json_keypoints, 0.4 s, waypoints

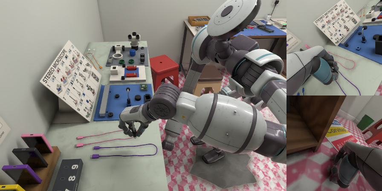R 479 -130 -1, 0 0 -100, 23 -97 0, 6, tips 24 39 133, 26 77 135, 9 54 93. L 777 270 913, 0 0 -100, -78 63 0, 6, tips 21 -43 152, 34 -68 154, 9 -71 153. Base. Camera 882 694 1478, -24 -72 -65, -95 32 -1
{"right": {"points": [478.9, -130.3, 119.1, 476.2, -117.6, -0.9, 482.2, -143.0, -0.9], "thumb": [24.2, 39.2, 133.0], "index": [26.5, 77.1, 134.9], "middle": [8.7, 54.3, 92.6]}, "left": {"points": [777.1, 270.6, 1032.8, 767.3, 278.4, 912.8, 787.3, 262.3, 912.8], "thumb": [20.9, -43.2, 152.4], "index": [33.6, -67.8, 154.3], "middle": [8.9, -70.8, 153.5]}, "base": [0.0, 0.0, 0.000]}

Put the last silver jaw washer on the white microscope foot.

{"right": {"points": [477.3, -130.0, 118.1, 475.4, -120.1, -1.9, 479.9, -139.6, -1.9], "thumb": [24.2, 44.2, 133.0], "index": [26.5, 73.3, 134.9], "middle": [8.7, 54.4, 92.4]}, "left": {"points": [777.1, 270.5, 1033.0, 769.5, 276.5, 913.0, 785.0, 264.0, 913.0], "thumb": [20.9, -58.5, 147.8], "index": [31.3, -58.9, 151.1], "middle": [8.5, -61.7, 149.3]}, "base": [-0.1, 0.0, 0.000]}
